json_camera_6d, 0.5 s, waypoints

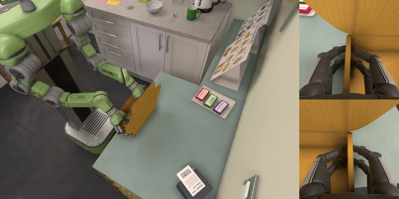R -114 188 1044, 59 74 32, -53 65 -54, 6, tips 19 -11 144, 18 11 145, -18 11 143, -18 -16 142. L 10 27 1149, 67 68 29, -52 71 -47, 4, tips 18 8 146, 18 -12 147, -18 -11 146, -18 8 146. Base. Camera 976, -4 -59 -81
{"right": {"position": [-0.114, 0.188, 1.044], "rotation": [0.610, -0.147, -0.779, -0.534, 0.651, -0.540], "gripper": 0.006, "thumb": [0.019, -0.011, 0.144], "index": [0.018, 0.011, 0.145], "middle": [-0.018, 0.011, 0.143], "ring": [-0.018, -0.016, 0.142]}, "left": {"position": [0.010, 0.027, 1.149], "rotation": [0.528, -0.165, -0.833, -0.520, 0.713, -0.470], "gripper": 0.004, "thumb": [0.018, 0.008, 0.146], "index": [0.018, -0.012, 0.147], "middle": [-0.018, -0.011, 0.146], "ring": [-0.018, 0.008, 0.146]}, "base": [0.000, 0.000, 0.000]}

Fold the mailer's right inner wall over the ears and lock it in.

{"right": {"position": [-0.110, 0.194, 1.050], "rotation": [0.561, -0.203, -0.803, -0.537, 0.649, -0.539], "gripper": 0.016, "thumb": [0.019, -0.017, 0.145], "index": [0.018, 0.016, 0.144], "middle": [-0.018, 0.015, 0.142], "ring": [-0.018, -0.022, 0.143]}, "left": {"position": [0.011, 0.031, 1.151], "rotation": [0.513, -0.181, -0.839, -0.521, 0.711, -0.472], "gripper": 0.020, "thumb": [0.018, 0.019, 0.147], "index": [0.018, -0.021, 0.147], "middle": [-0.018, -0.022, 0.146], "ring": [-0.018, 0.019, 0.146]}, "base": [0.001, 0.000, 0.000]}
